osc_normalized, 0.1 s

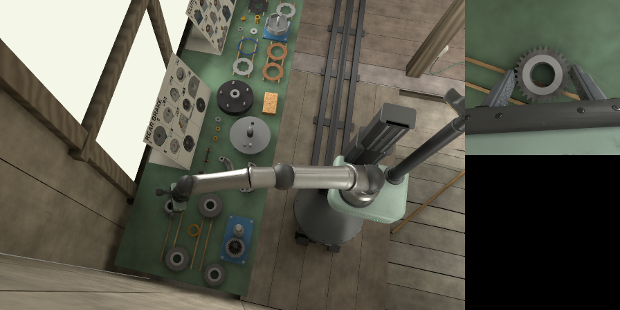R 323 -764 841, 23 -35 -91, -90 -43 -6, 78. Base. Camera 591 -402 2363, -34 -10 -93, -25 97 -2

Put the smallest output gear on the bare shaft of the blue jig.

[0.000, 0.000, 0.050, 0.000, 0.000, 0.000, -0.24, 0.000, 0.000, 0.000]
